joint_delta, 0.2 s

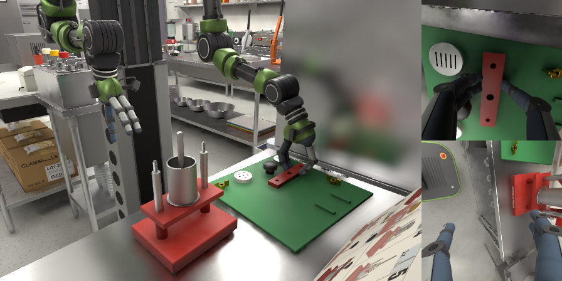R joints 1 -44 137 0 -108 0, 224 -225 1037, 43 -1 -90, 90 -3 43, 126, tips 0 -75 146, 12 74 147, -12 74 147. L joints -9 -2 83 -8 -42 -167, 502 166 895, 0 0 -100, 100 -1 0, 28, tips 0 23 145, 12 -23 146, -12 -23 147. Torso joints 845. Camera 897 -526 1307, -68 62 -39, 67 74 -1

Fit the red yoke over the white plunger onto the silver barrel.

Ri500500500m500500500 L500500501500500500485t500480492i500515494m500516494
